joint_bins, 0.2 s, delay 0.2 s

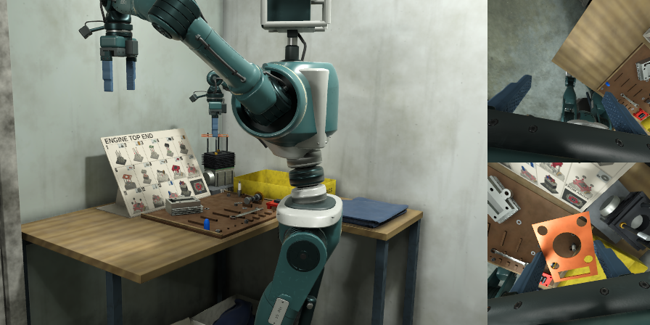R joints 54 82 -43 100 -93 102 -3, 393 -473 1085, 0 0 -100, 32 -95 -1, 75. L joints 142 42 -118 93 127 -98 44, 430 231 1283, 0 0 -100, 0 -100 0, 110. Torso joints 479. Base. Camera -189 1443 1330, 23 -96 -18, -97 -24 2

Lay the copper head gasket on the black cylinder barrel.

135 122 129 98 118 133 68 150 128 128 128 128 128 128 128 255 128 128 128 128
